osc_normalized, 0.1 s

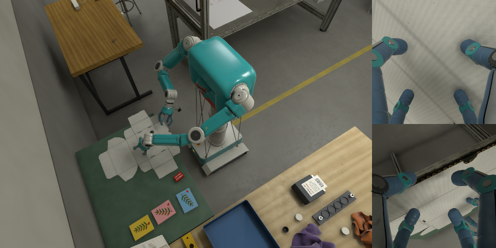R 422 -52 31, 53 31 -79, 68 40 62, 56, tips 0 -35 123, 35 0 123, 0 35 123, -35 0 123. L 640 38 31, 29 -40 -87, -93 9 -35, 80, tips 0 46 123, 47 0 123, 0 -47 123, -46 0 123. Base. Camera 593 815 1396, -18 -48 -86, -87 49 -9

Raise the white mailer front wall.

[0.001, 0.001, -0.032, 0.007, -0.013, 0.006, 0.11, 0.000, 0.000, 0.000, 0.000, 0.000, 0.000, 0.000, 0.000, 0.000, 0.000, 0.000, 0.000, -0.007, 0.009, -0.028, 0.000, 0.000, 0.000, -0.27, 0.000, 0.000, 0.000, 0.000, 0.000, 0.000, 0.000, 0.000, 0.000, 0.000, 0.000, 0.000, 0.000, 0.000, 0.000]
